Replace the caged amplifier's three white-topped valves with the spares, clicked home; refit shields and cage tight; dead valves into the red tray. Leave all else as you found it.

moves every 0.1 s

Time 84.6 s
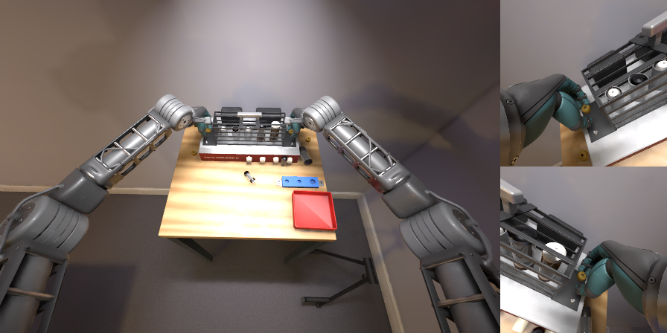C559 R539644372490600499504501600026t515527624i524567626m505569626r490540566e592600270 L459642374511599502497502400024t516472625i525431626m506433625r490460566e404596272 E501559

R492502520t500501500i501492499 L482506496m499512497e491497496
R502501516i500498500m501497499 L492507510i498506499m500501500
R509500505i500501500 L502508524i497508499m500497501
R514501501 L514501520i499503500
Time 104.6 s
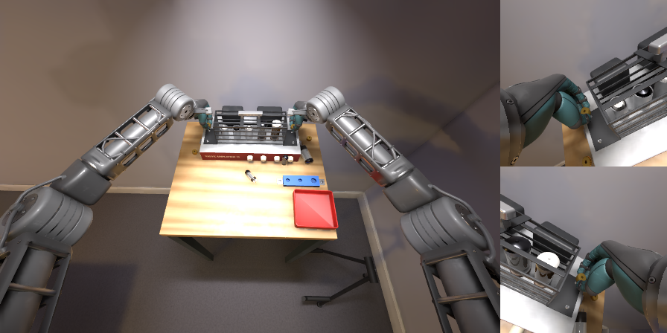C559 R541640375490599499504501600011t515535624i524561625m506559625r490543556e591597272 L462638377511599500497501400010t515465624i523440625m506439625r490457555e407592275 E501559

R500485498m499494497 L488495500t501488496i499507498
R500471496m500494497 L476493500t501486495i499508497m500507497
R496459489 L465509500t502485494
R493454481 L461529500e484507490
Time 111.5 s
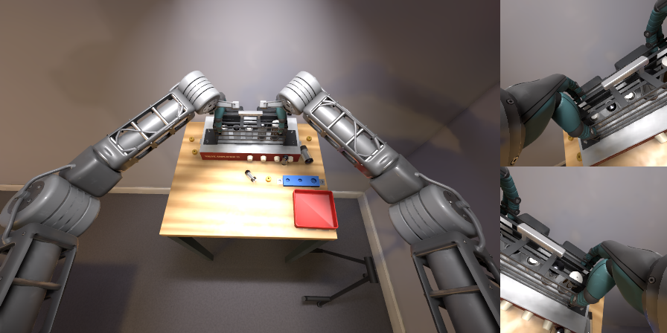C559 R526627369500600499503501600065t515506624i524587625m507586625r490540564e584591276 L476625371501600501498501400064t515492624i524411625m506413625r490460563e413587279 E501559

R500498500t503546489i498473496m499477494r500500497 L500497500t503456489m499525494r500500497
R501490500t503543491i498474497m499477495r500500497 L500490500t503460491i499523498m500523495
R501479500t503540491i498475497m500479495 L500479500t503464493i499520499m500520496r500500497e499488502
R500464500t502537493i499478498m500480496r500500497 L500464501t502469495i499517499m500517497e500479504
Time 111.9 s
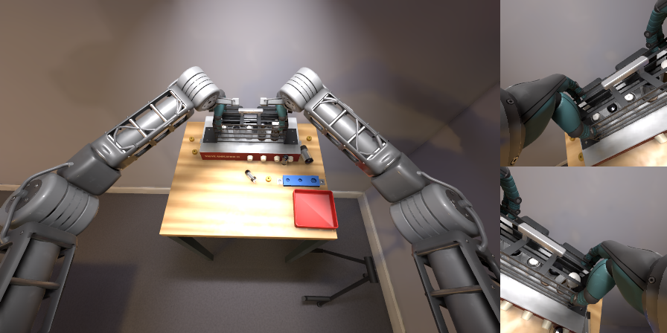C559 R526623369500600499503501600065t515507624i524587625m506586625r490540561e584590277 L476621370501600501498501400064t515492624i524412625m507413625r490460560e413585279 E501559

R499453499t502534494i499480498m500482496 L499453499t501474497i499514500m499514498r500499497e500477504
R495450493t501529497i499482499m499485498r500501497 L495450492t501477498i499513500m499513498
R491458482t501525498i499485499m499487498 L491458482t501480499i499512500m499511499r500499498
R484479467t501522498i499486499m499489498r500501498e509495498 L484479467i499512500m500512498r500499499
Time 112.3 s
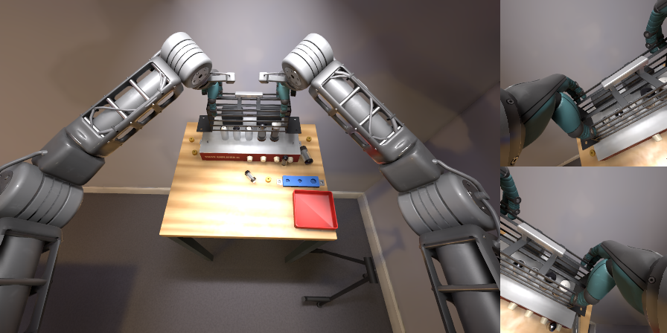C559 R524605366500600499503501600065t515506624i524587625m506586625r490541558e584583278 L474603367501600501498501400065t515493624i524411625m506414625r490459557e410577279 E501559

R479499456t501521499i499487500m500490499r500501498 L479499456t501475498i499513500m500513498
R477512451t501525498i499485499m500488498r500501499 L476512450t502466495i499517499m500517497r500498499
R477516451t502528497i499483499m500487498r500502499 L476516450t503461493i499520499m499520496
R477518452t502532496i499481499m499485498 L476519452t503460492i499521498m499521495e459508470
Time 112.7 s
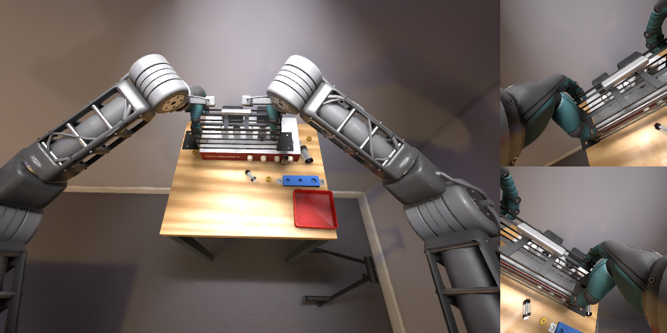C559 R516606349500600499503501600065t515506624i524586625m507585625r490542556e588587276 L466604350500600501498501400065t515493624i524412625m506414625r490457556e393581270 E501559

R477520453t502533496 L477520453
R477522454t502532496e499514496 L477522453t503462493i498520499m499520496
R478523454m499485497e498515496 L477524454t502464494i499519499m499519496
R479524455e495517496 L478525455t502467495i499517499m500518496
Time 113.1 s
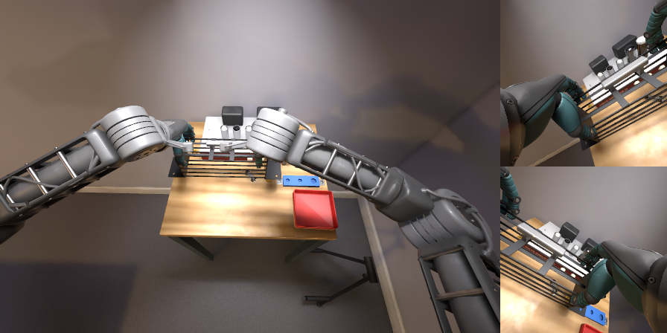C559 R506615329500600499503501600065t515506624i524586625m506585625r490543556e588594274 L457613330500600501497501400064t515492624i524412625m506414625r490456556e377584255 E501559

R479526455e492518496 L478527455t502469495i499516499m500517496
R479529457e491518496 L479530456t502471496m500516497
R481532460e490519495 L480532460i499515499
R486534469e493519494 L485534469t501472496m499515497
